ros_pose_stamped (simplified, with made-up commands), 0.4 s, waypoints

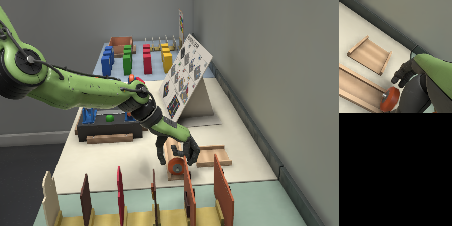R 416 -511 49, 0 -1 -100, 56 -83 1, 56, tips 15 11 124, 24 82 126, 6 82 125, -10 40 66. Base. Camera -324 -987 566, 76 51 -39, 54 -84 -3
pose: {position: {x: 0.4162, y: -0.5111, z: 0.0490}, orientation: {x: 0.957, y: 0.291, z: -0.001, w: 0.006}}
gripper: {position: 0.0561}
thumb: {thumb_x: 0.0148, thumb_y: 0.0111, thumb_z: 0.1241}
index: {index_x: 0.0242, index_y: 0.0824, index_z: 0.1256}
middle: {middle_x: 0.0058, middle_y: 0.0821, middle_z: 0.1251}
ring: {ring_x: -0.0097, ring_y: 0.0404, ring_z: 0.0656}
base: {forward: 0.0000, left: 0.0000, turn_left: 0.000}

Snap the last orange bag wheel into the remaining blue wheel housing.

pose: {position: {x: 0.4165, y: -0.5113, z: 0.0434}, orientation: {x: 0.957, y: 0.291, z: 0.000, w: 0.007}}
gripper: {position: 0.0536}
thumb: {thumb_x: 0.0148, thumb_y: 0.0137, thumb_z: 0.1241}
index: {index_x: 0.0237, index_y: 0.0804, index_z: 0.1256}
middle: {middle_x: 0.0063, middle_y: 0.0800, middle_z: 0.1250}
ring: {ring_x: -0.0097, ring_y: 0.0403, ring_z: 0.0652}
base: {forward: 0.0001, left: 0.0000, turn_left: -0.001}
